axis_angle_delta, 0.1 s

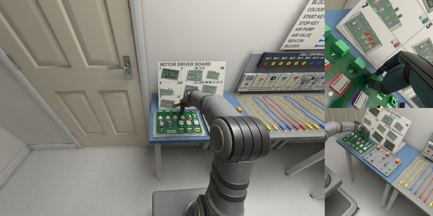R 559 0 37, -1 -1 -100, 100 -4 -1, 4, tips 13 28 104, 14 51 105, 6 37 53. Base. Camera 23 154 550, 74 -5 -67, -6 -100 0

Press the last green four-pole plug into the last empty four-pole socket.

position: 0.1 0.0 -0.1; rotation: 0.17 0.95 0.26 0.1; gripper: 0.6; thumb: 0.0 -0.3 0.0; index: -0.1 0.2 0.0; middle: 0.0 0.0 0.0
base: 0.0 0.0 0.0
